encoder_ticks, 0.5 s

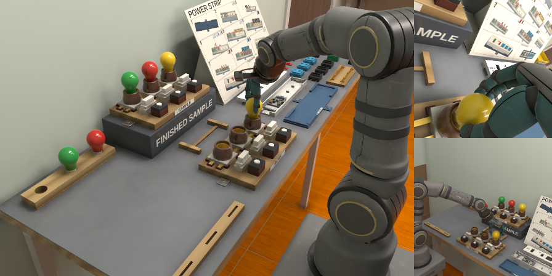R joints 6 1 -31 116 -17 28 28, 401 -272 95, 1 1 -100, 61 -79 0, 37, tips 12 14 104, 20 63 105, 5 65 105. Torso joints 410. Base. Camera 26 560 578, 44 -71 -54, -85 -53 0
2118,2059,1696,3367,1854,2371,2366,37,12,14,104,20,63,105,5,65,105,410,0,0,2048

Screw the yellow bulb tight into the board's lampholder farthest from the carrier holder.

2024,2219,1690,3201,1677,2722,3068,23,16,34,100,19,54,104,5,54,102,410,0,0,2048
